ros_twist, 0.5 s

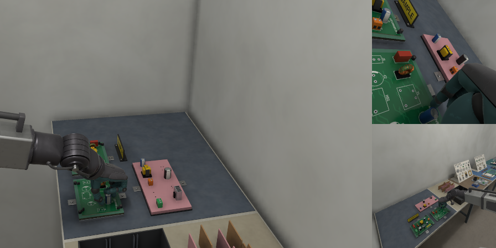R 689 132 36, 3 1 -100, 80 60 2, 12, tips 15 25 122, 15 70 123, 7 35 86, -8 31 78, -18 32 70. Base. Camera 565 -830 758, 29 84 -45, 95 -29 8

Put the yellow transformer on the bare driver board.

twist: {linear: {x: 0.022, y: 0.019, z: 0.072}, angular: {x: 0.00, y: 0.00, z: -0.09}}
gripper: {position: 0.013}
thumb: {thumb_x: 0.000, thumb_y: -0.002, thumb_z: 0.000}
index: {index_x: 0.000, index_y: 0.002, index_z: 0.000}
middle: {middle_x: 0.000, middle_y: 0.001, middle_z: 0.003}
ring: {ring_x: 0.000, ring_y: 0.000, ring_z: 0.000}
little: {little_x: 0.000, little_y: 0.000, little_z: 0.000}
cmd_vel: {linear: {x: 0.000, y: 0.000}, angular: {z: 0.000}}
